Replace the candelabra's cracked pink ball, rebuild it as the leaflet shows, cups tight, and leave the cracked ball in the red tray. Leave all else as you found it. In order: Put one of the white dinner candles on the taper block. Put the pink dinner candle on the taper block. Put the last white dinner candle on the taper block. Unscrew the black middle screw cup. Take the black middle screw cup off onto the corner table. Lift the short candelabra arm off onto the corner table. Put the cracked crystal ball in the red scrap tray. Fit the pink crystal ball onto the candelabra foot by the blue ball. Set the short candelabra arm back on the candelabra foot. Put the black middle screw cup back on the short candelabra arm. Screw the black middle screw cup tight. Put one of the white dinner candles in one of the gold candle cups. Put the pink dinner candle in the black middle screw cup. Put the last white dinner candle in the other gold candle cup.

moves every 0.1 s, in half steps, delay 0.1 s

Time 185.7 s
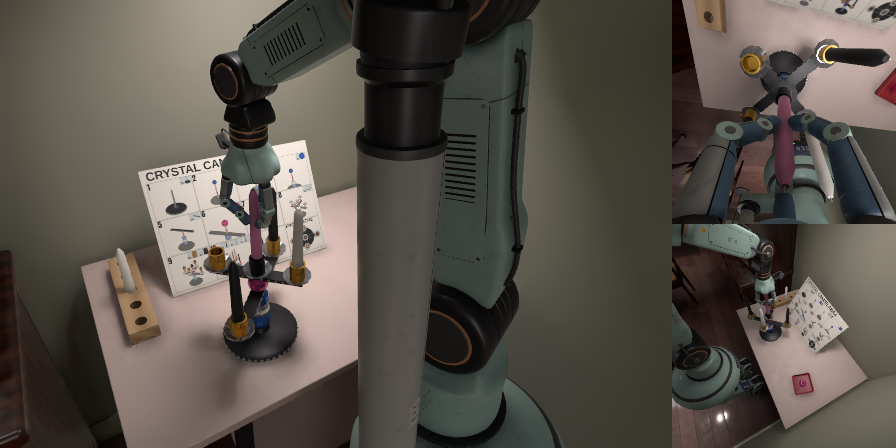C537 R472615404501600499598499519011t500487645i511507645m488507645e533512358

R500520500
R500522500
R500524500
R500524500
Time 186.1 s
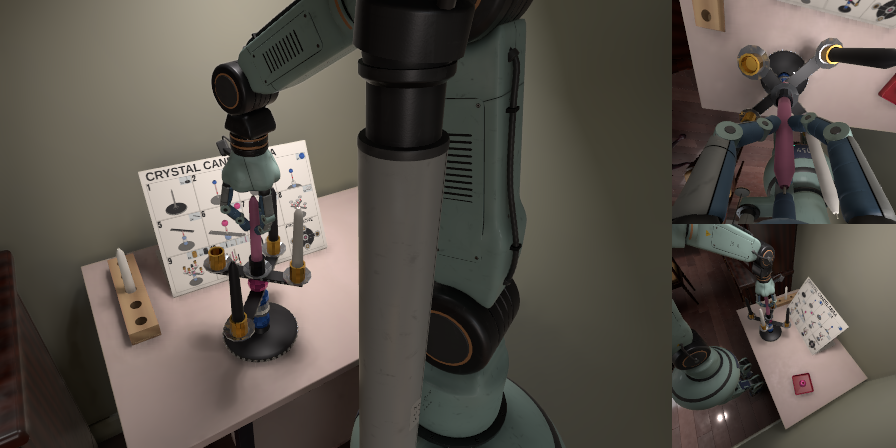C537 R472619404501600499598500519011t500487645i511507645m488507645e531512359

R500520500
R500514500
Ri468483474
hold
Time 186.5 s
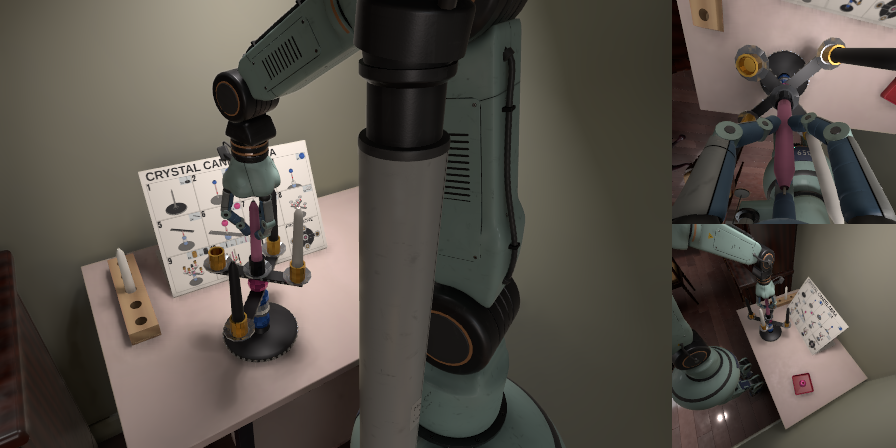C537 R472621404500600499598500519010t500488645i511507645m488507645e530513360

hold
R502508501
R502504501
R502502501
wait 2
Rt500519489i475487482m526485481
Rt500507497i491495495m510494495
Rt500499500i501500500m499500500
R500504500t500497500i502501500m498501500
Rt500496500i503502500m496502500
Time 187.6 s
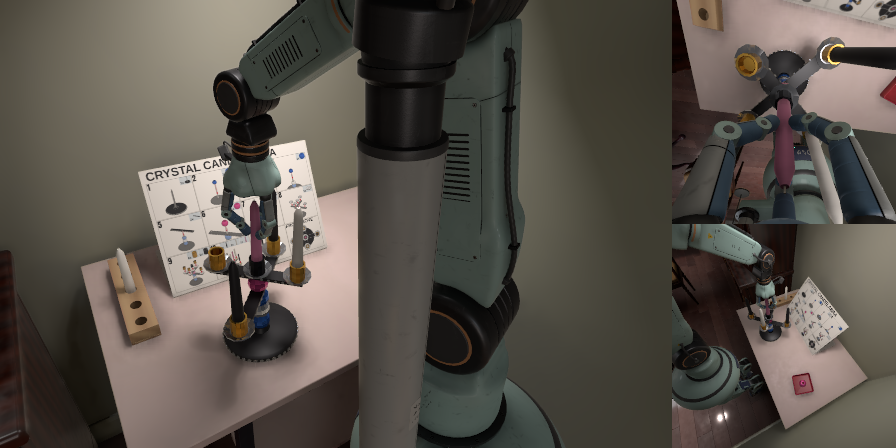C537 R473621404500600499598500519014t500485646i513508646m486508646e531512359

hold
hold
Rt500498500i503502500m499501500
Rt500497501i503502501m499501501
Rt500497501m498501501
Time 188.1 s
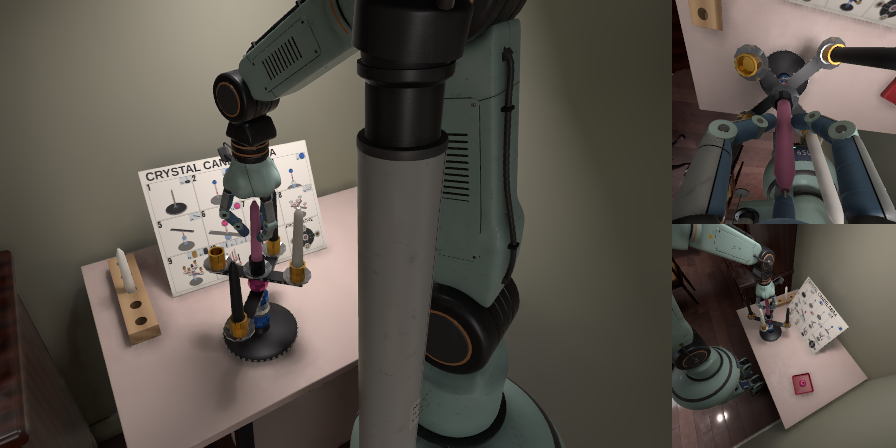C537 R473621404501600499598500519021t500482646i516509646m483510646e530513360

Ri502501501
hold
Rt500499500
R500498500t500495500i504502500m496502500
R500484500
R500468500m497502500
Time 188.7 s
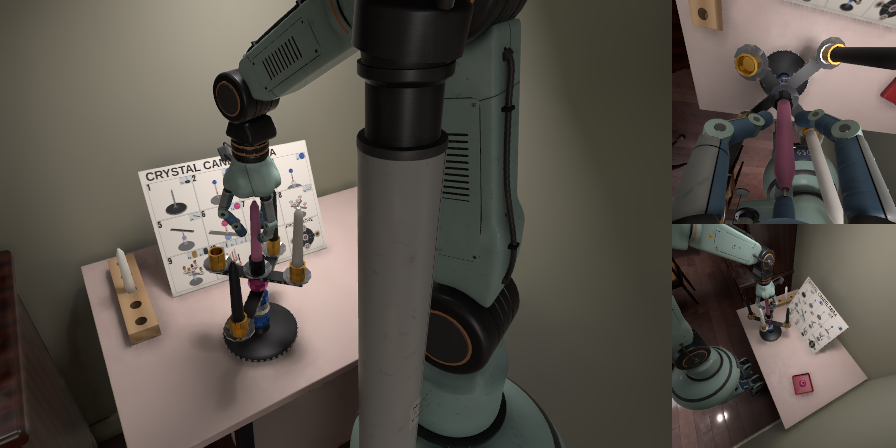C537 R473621404501600499598500519031t500476646i520512647m480511647e531513359

R500456500
R500448500
R500446500
R500444500
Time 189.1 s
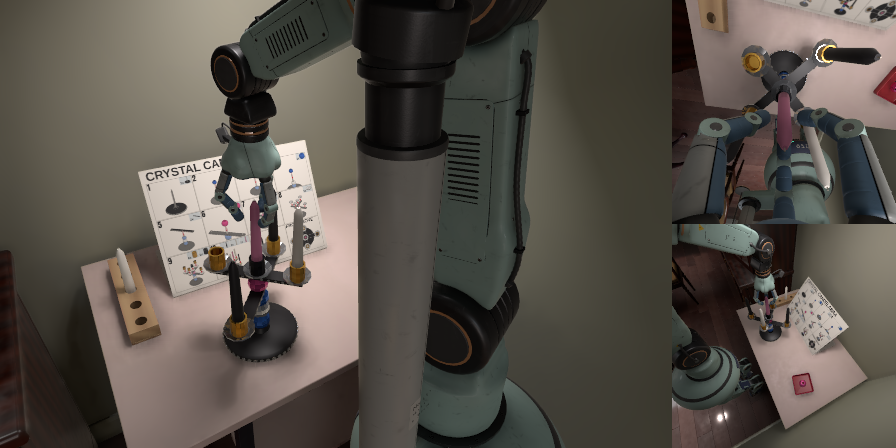C537 R473611404500600499598500519035t500474646i522513647m478513647e534512357

R497442501
R491442503
R461458511
R429480519
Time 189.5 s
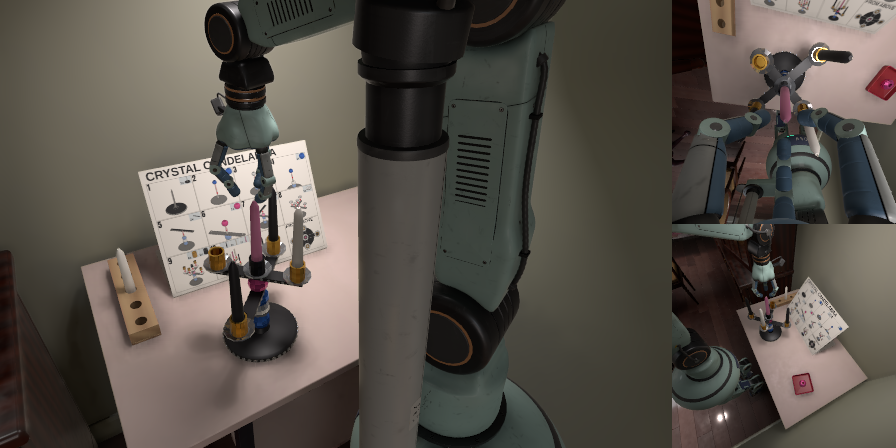C537 R471598404500600499598500519035t500474646i522513647m478513647e537511354

R415518523
R413550522
R413564522
R415566521501500503500
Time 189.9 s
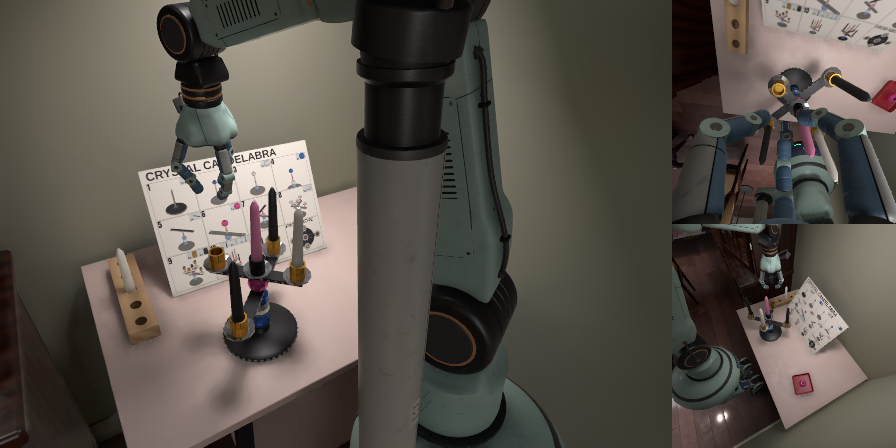C537 R455602409501600499598499519035t500474646i522513647m478513647e524515363

R415568521
R415568521
R417568524
R417568522
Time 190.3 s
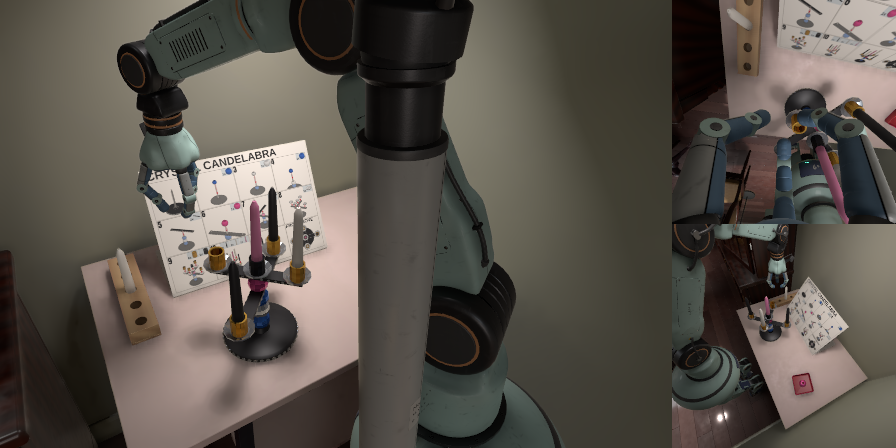C537 R434618414501600499598499519035t500474646i522513647m478513647e506524372

R417568522
R415568523
R417566522501502503500
R417568522
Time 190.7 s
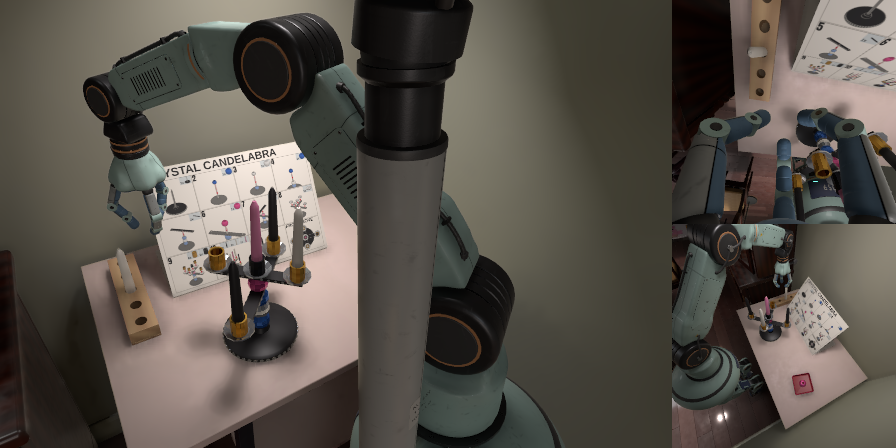C537 R416632418501600499598499519035t500474646i522513647m478513647e490539380

R422564521
R426560520
R445544516
R463532509
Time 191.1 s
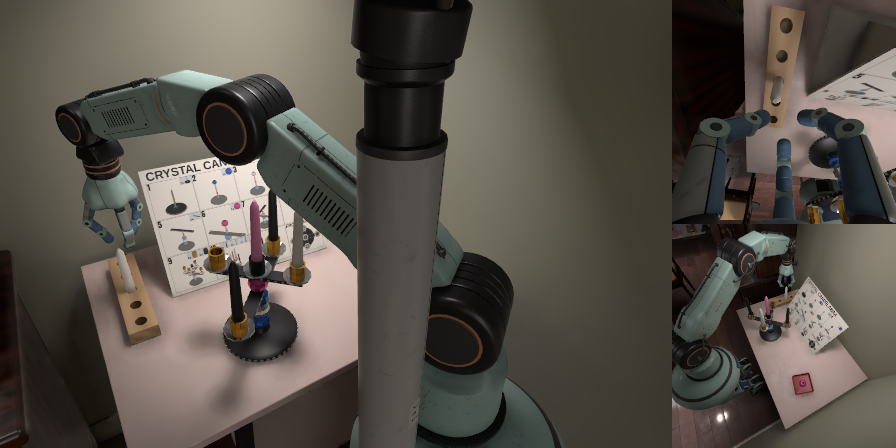C537 R400646423501600499598499519035t500474646i522513647m478513647e476559384

R482514505
R495504503502500501500
hold
R500500500
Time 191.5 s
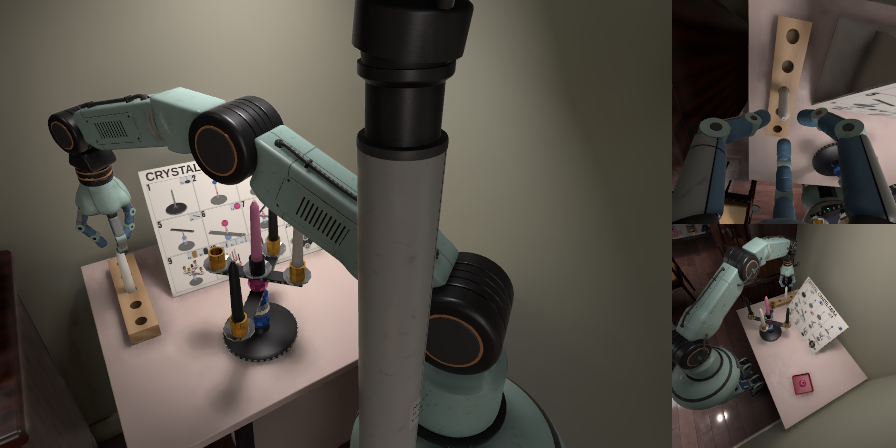C537 R396649424501600500598499519035t500474646i522513647m478513647e472568385

R500502500t500501500m501500500
R500512500t500507497i491495496m509495496
R500526500t500503500i498499500m502499500
R499546502t500508497i489493495m511493495
R499560502t500497501i502501501m498501501
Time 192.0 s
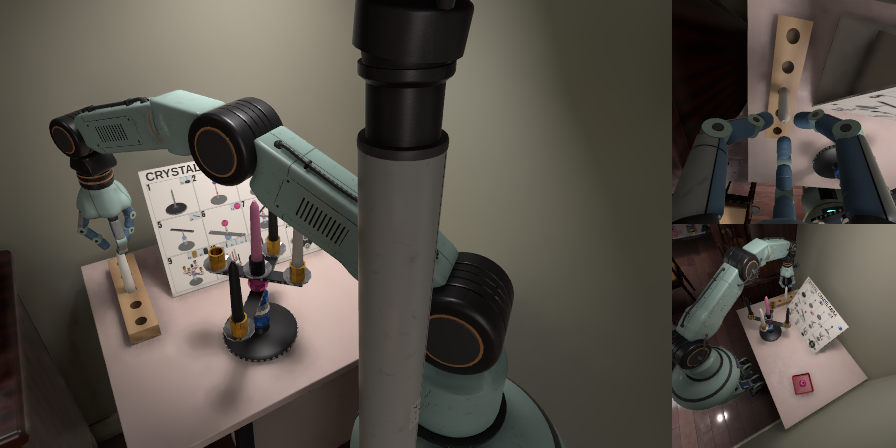C537 R396651424500600500598500519025t500479645i518510645m482510645e471568386

R500566500t500498502i503502502m497502502
R500560500
R500548500t500499501
R500532500
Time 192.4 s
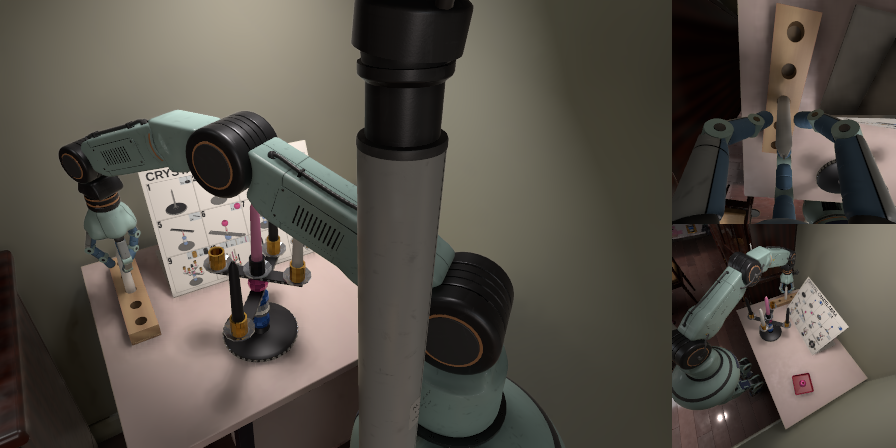C537 R396665424501600500598499519028t500477647i519511646m481511646e470575387

R500516500
hold
hold
hold
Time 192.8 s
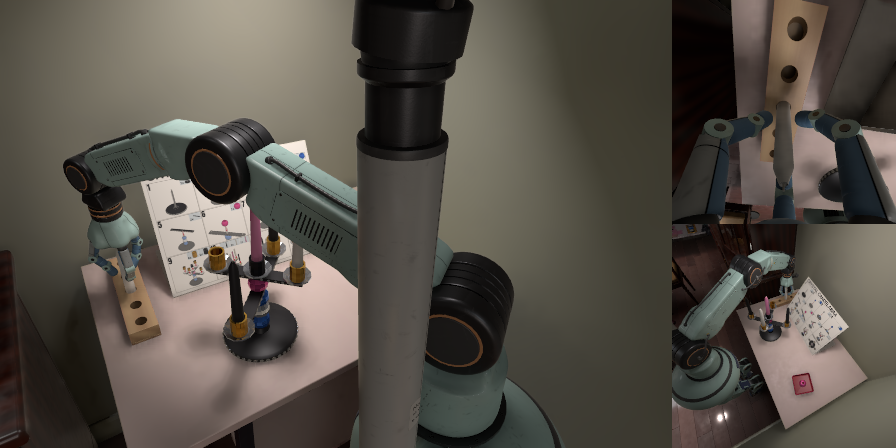C537 R396669424500600500598500518030t500477647i520511647m480511647e469577387

Rt500511500i496497500m505497500
hold
Rt500506500i495497500m505497500
Rt500503500i495497500m505497500
Ri495497500m505497500
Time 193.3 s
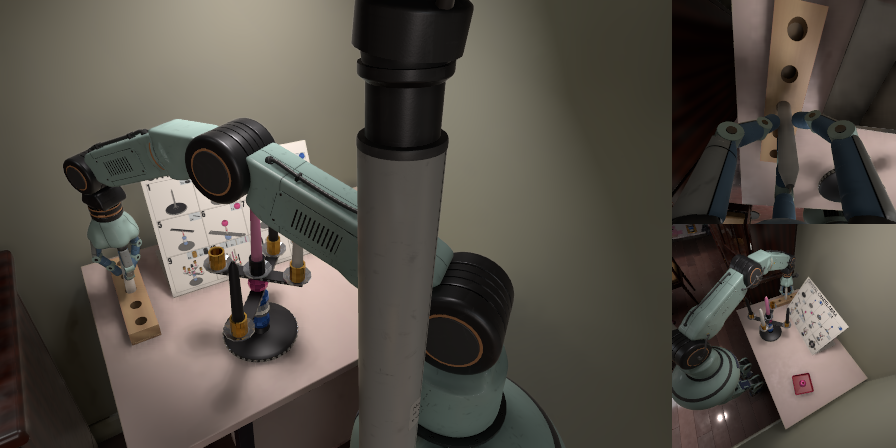C537 R396669424500600500598500518017t500486647i516509647m485509647e469577387

Rt500507497i493496496m507496496
Rt500515492i483491489m518490488
Rt500517490i480489486m520488485
Rt500514492i484491489m517490489
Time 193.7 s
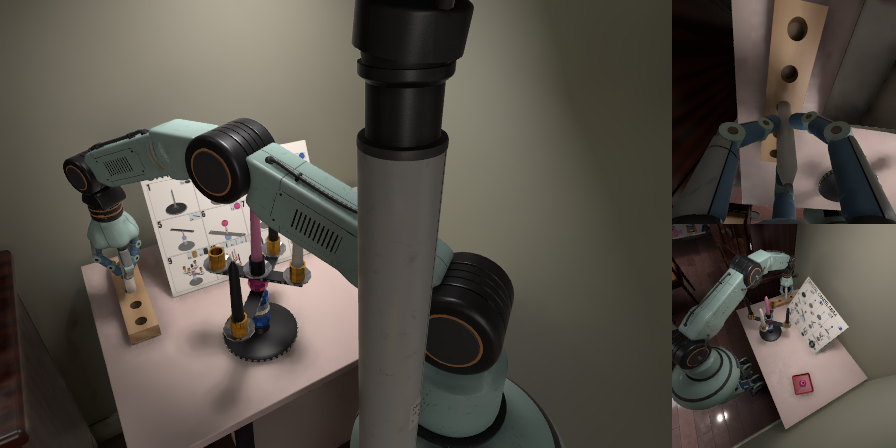C537 R396669424500600500598500518012t500488647i514507646m487508647e469577387

Ri483491489m517490489
Rt500516491i480489487m520488487
Rt500518490i477488485m523486484
Rt500519489i476487484m524486483
R500492500
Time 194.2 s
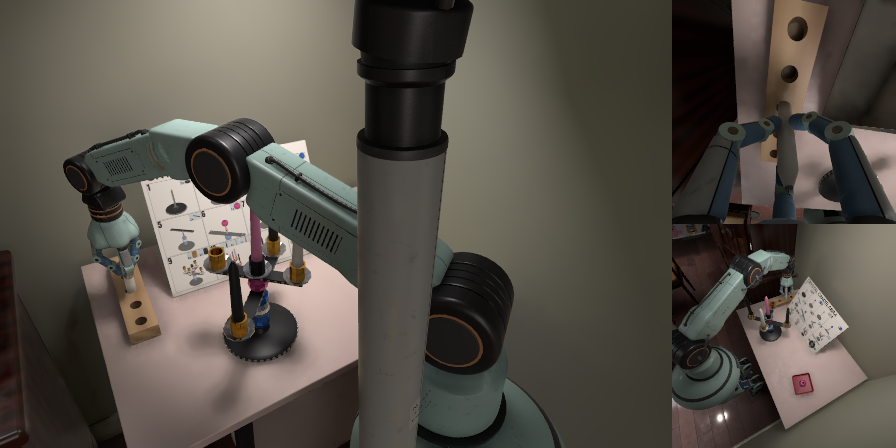C537 R396669424500600500598500518011t500489646i513507646m487508646e469577387

R500476500t500518489
R500462500i477488484
R500452500
R509442499
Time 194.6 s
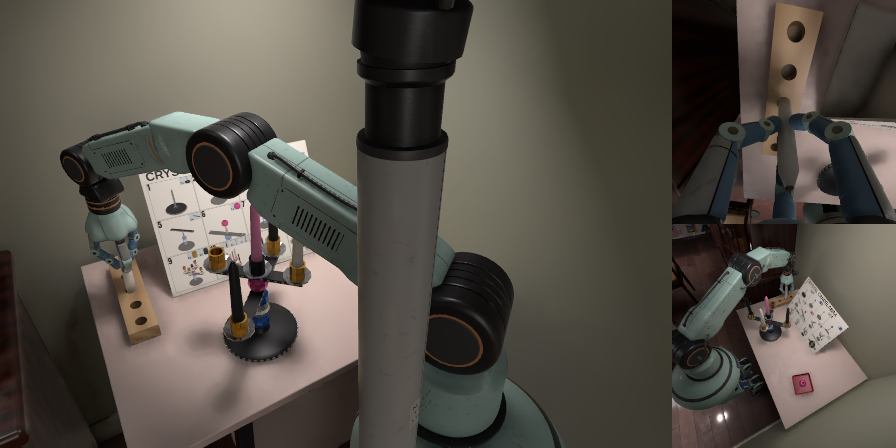C537 R396663424500600500598500518011t500489646i513507646m487508646e470574387

R523432493t500519489i476487483
R540428488i475487483m525485482
R556426482500498500500
R570426478
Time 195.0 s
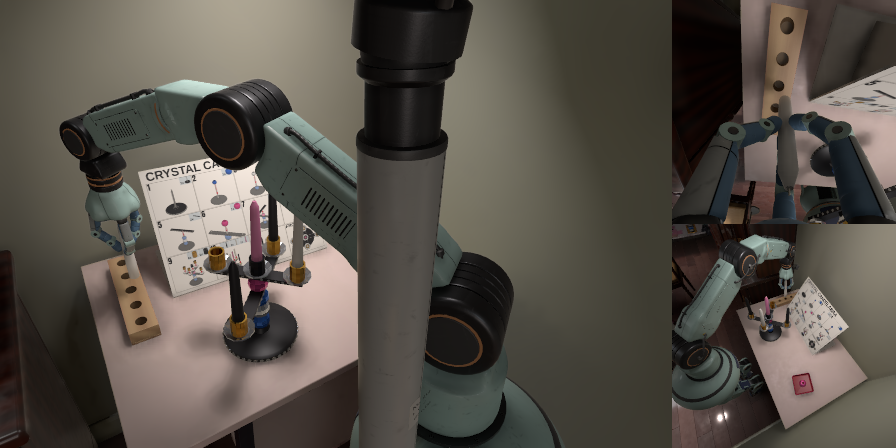C537 R402649422500600500598500519011t500489646i513507646m487508646e475561385

R577430476
R577434476
R577434476
R577436476
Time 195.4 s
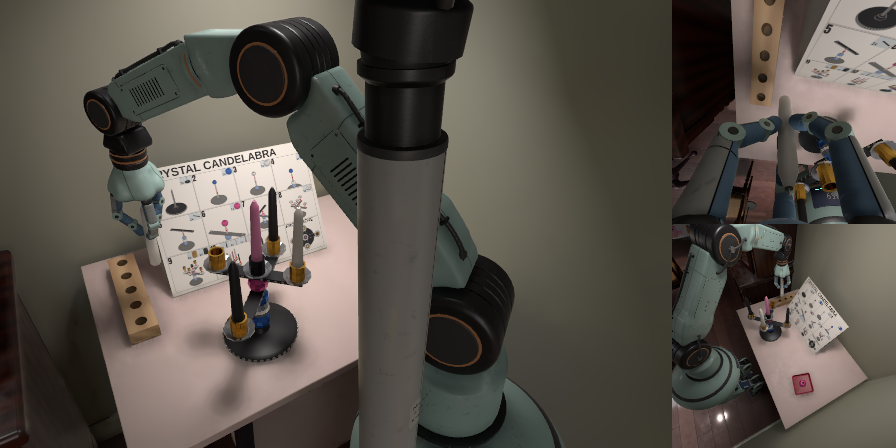C537 R419633417499600501598501519011t500489646i513507646m487508646e489540380

R577436476
R579436477
R581436476
R579442475
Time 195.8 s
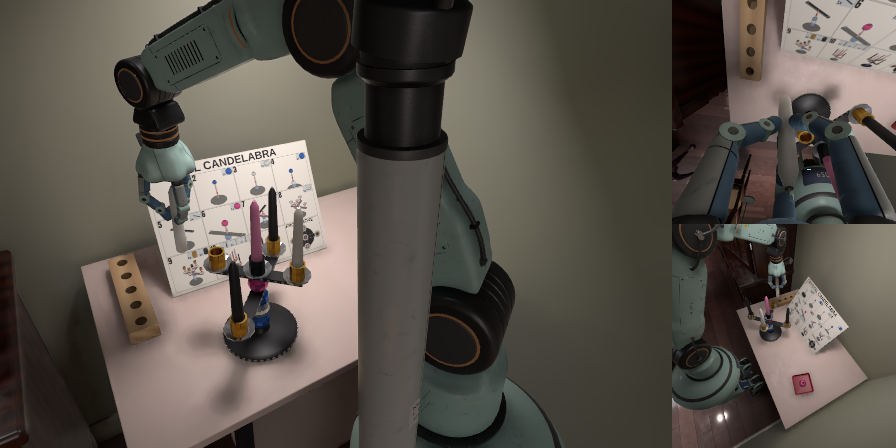C537 R436620412499600501598501519011t500489646i513507646m487508646e505525373

R579450475
R563474480t500518489i476488484m524486483
R540500488
R518514495
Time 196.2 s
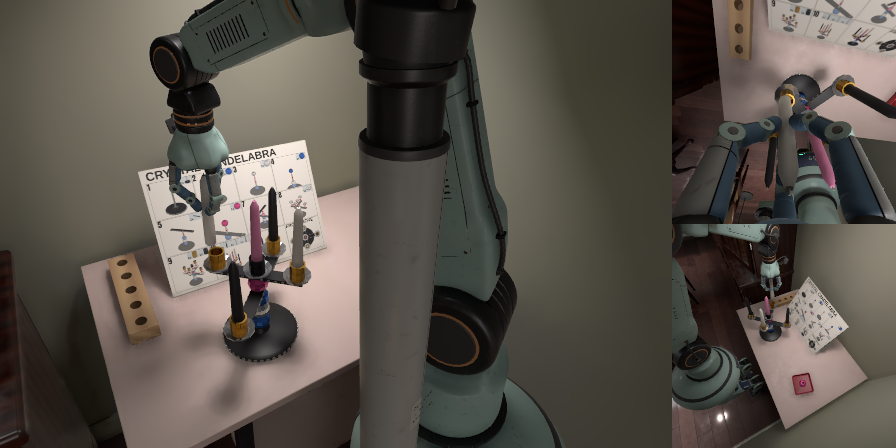C537 R451611407499600501598501519011t500489646i513507646m487508646e520516365

R506510500
Rt500519489i475487483m525485482
hold
hold
R496506501501500498500
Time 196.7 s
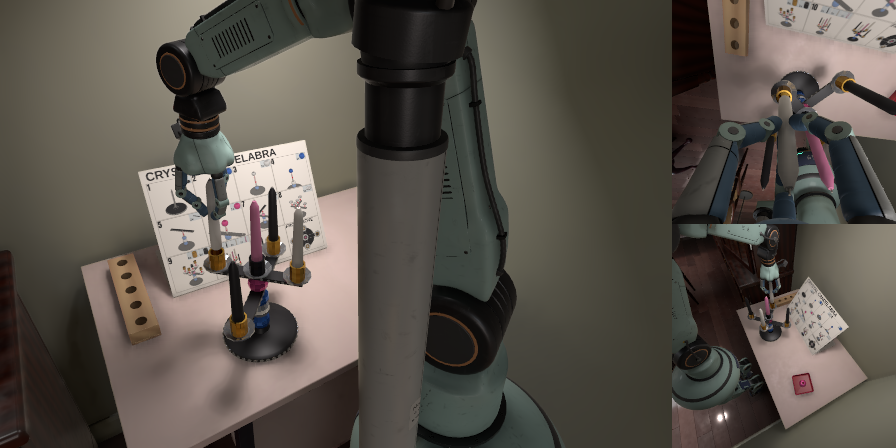C537 R453613406500600500598500519011t500489646i513507646m487508646e521516364

R494512500499500496500
R496516499
R500518500
R502518501
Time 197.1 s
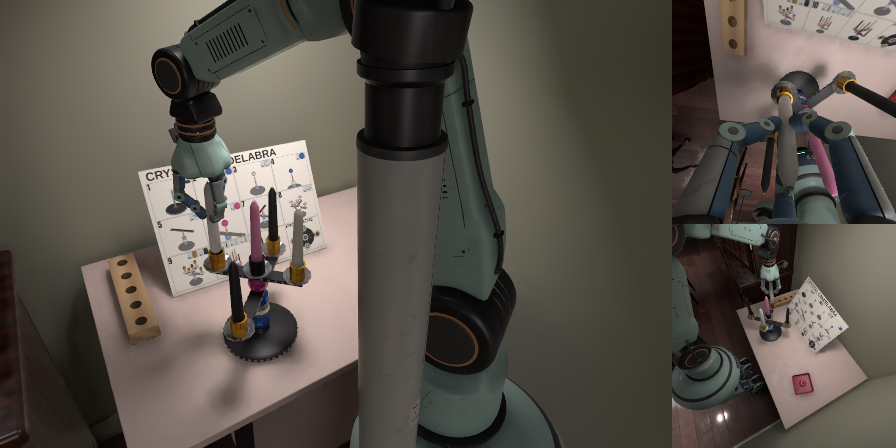C537 R452615406502600500598498519011t500489646i513507646m487508646e519517365

R500518500
R500522500
R500526500
R500524500
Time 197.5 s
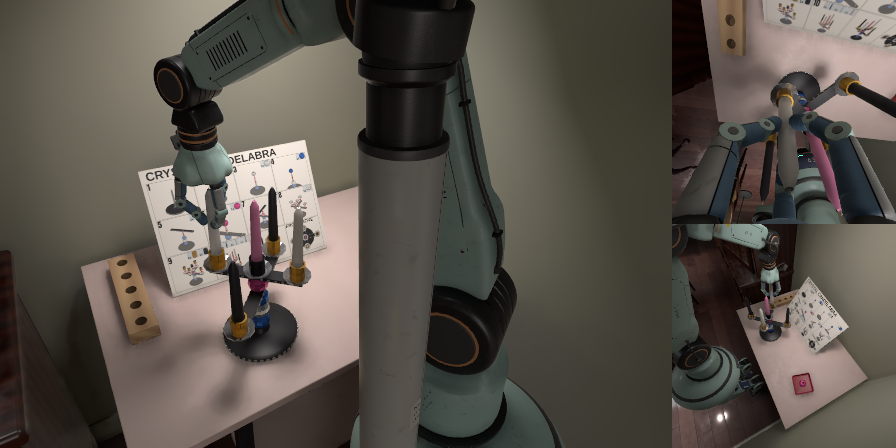C537 R452619406502600500598498519011t500489646i513507646m487508646e518517366

R500520500
hold
hold
R500506500i474488482m526485481
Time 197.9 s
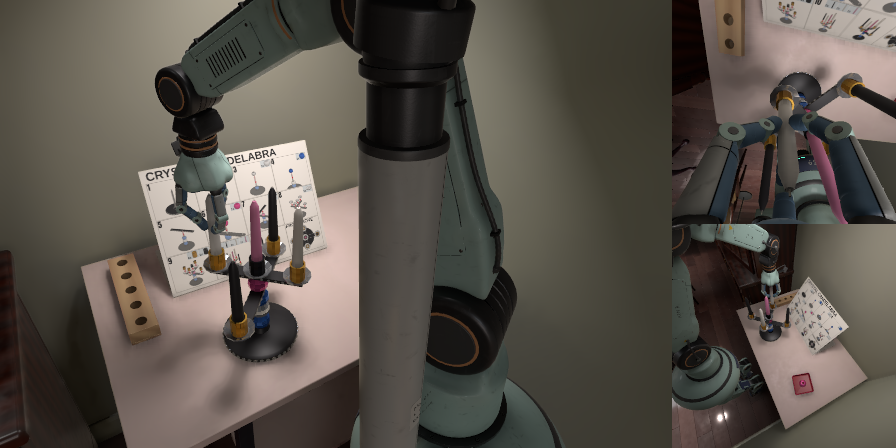C537 R452621406502600500598498519011t500489646i513507645m487508646e517518367

R503502499
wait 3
Rt500510495i486493493m514492492
Rt500499500i499500500m501500500
Rt500498500i502501500m498501500
R500504500t500496500i503502500m497502500
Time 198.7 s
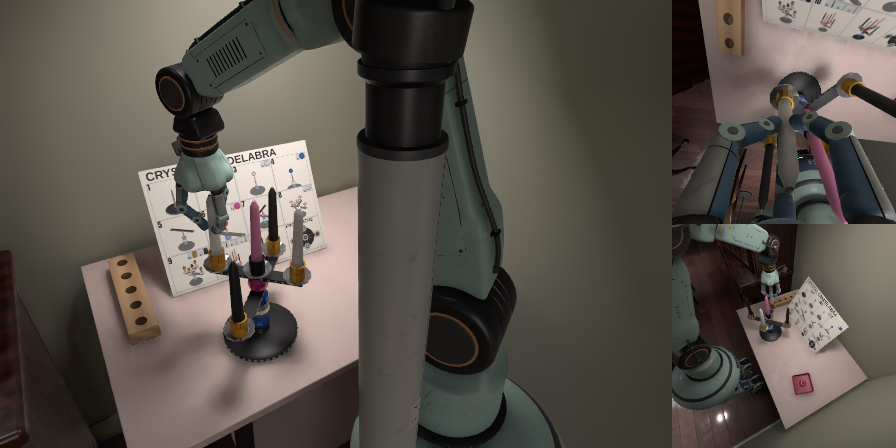C537 R452621406502600500598498519013t500488646i514508646m487508646e517518367

Rt500492500i505503500m495503500
Rt500491500i506504500m494503500
Rt500494500i502502500m497501500
hold
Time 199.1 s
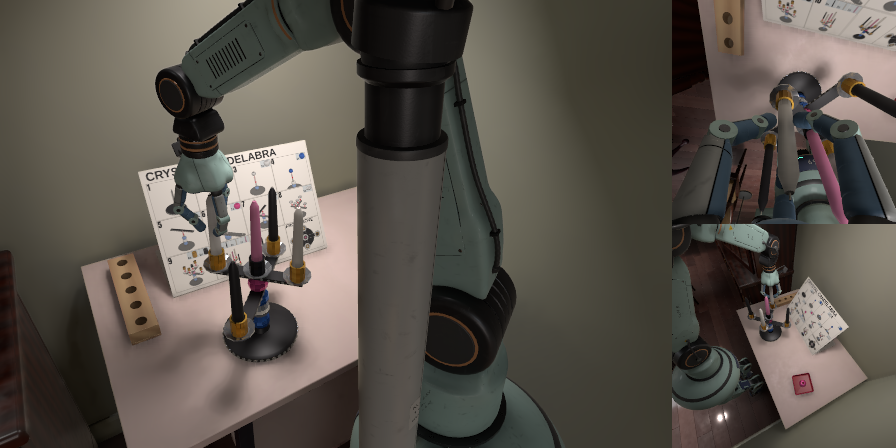C537 R452622406502600500598498519025t500480646i519511646m482511646e517518367

Rt500500501
Ri500499501
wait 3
R500484500t500488500i510506500m490506501
R500468500t500484500i513508500m486508501
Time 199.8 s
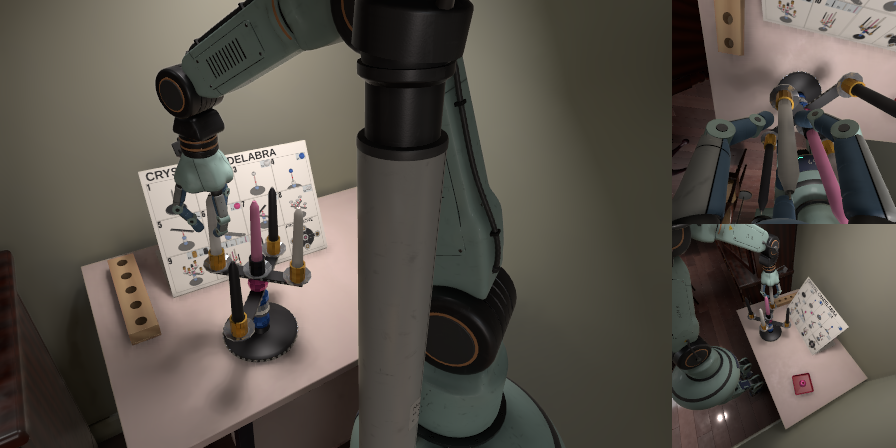C537 R453621406502600500598498519029t500478647i520511647m480511646e517518367

R500456500m488507500
R500452500
R500448500
R501446498
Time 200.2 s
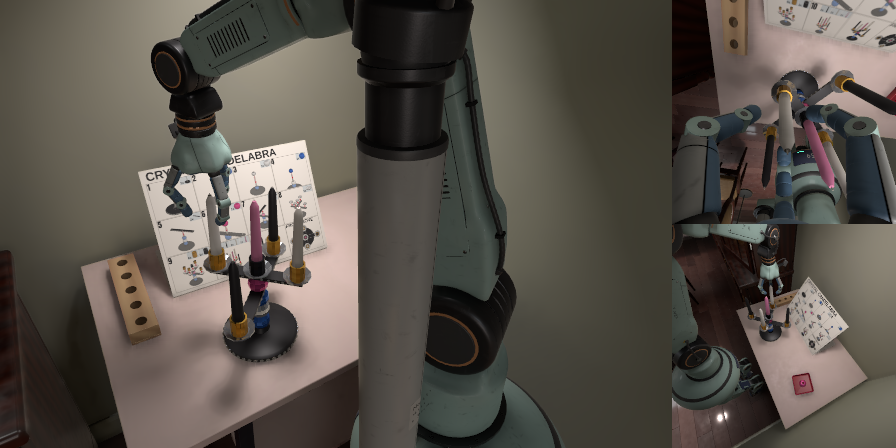C537 R452611406502600500598498519058t500463647i532518647m468519647e520516365

R503446497
R513444494
R537450476
R562456459
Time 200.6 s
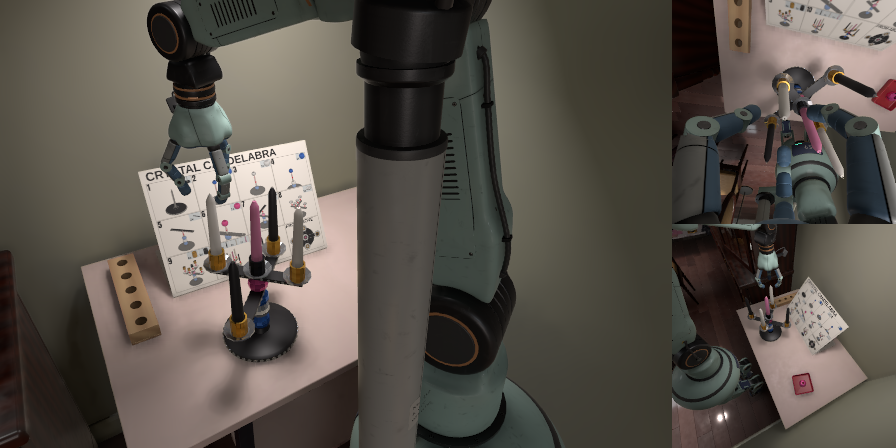C537 R455599405502600500598498519059t500462647i532519647m467519647e524515362

R575468451
R572480452
R557488461
R537494476
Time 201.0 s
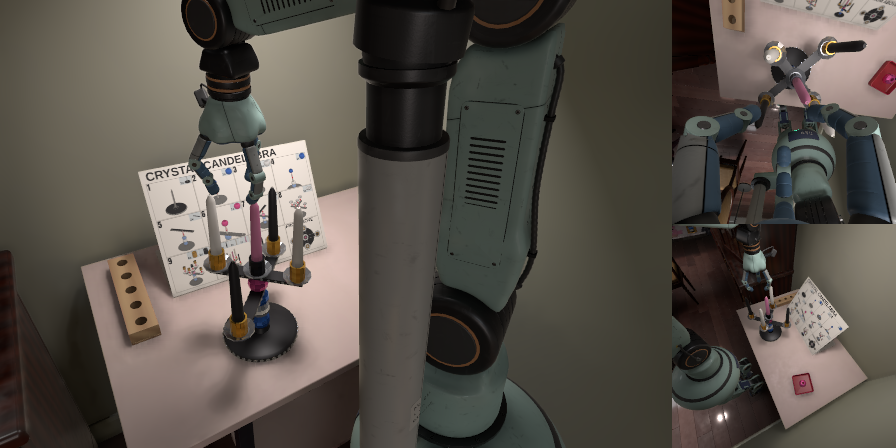C537 R470593395501600500598499519059t500462647i532519647m467519647e540510352

R518498489
hold
hold
hold
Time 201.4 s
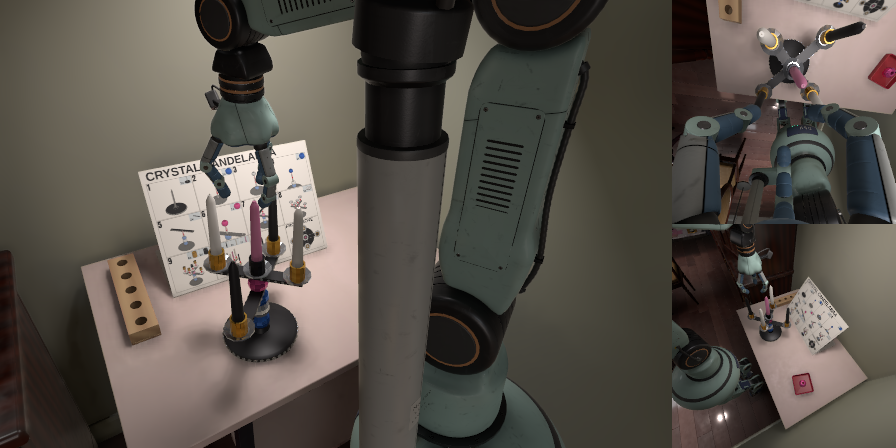C537 R473593393502600500598498519059t500462647i532519647m467519647e545510349

hold
hold
hold
hold
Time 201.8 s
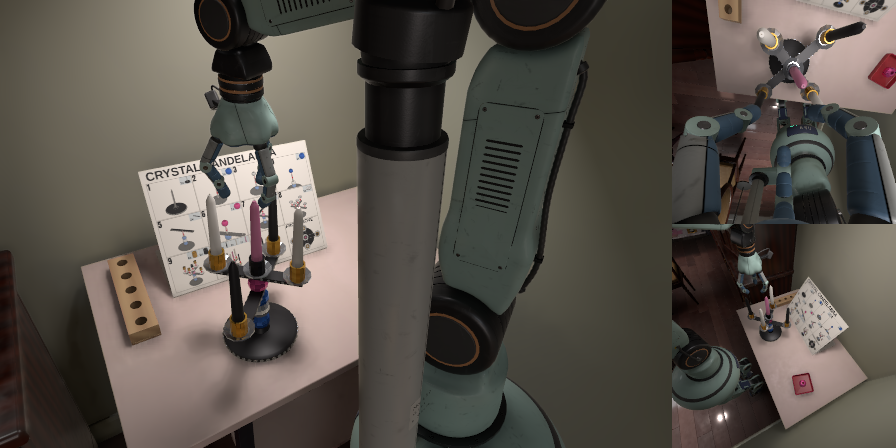C537 R473593393502600500598498519059t500462647i532519647m467519647e545510349

hold
hold
hold
hold
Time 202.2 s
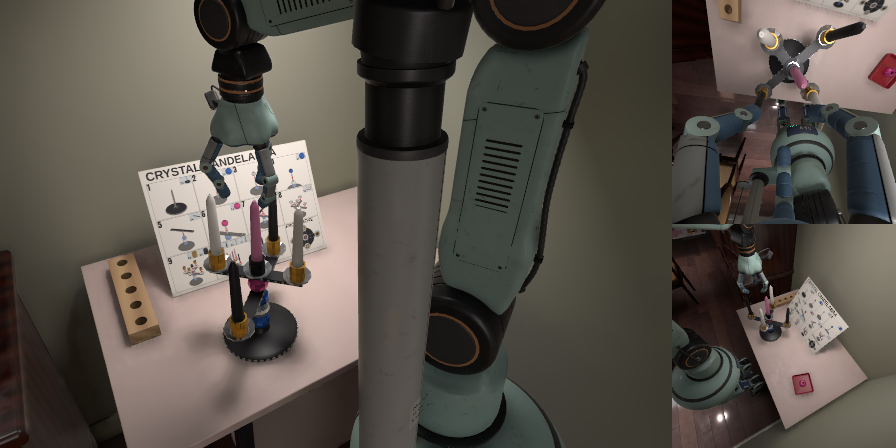C537 R473593393502600500598498519059t500462647i532519647m467519647e545510349

done
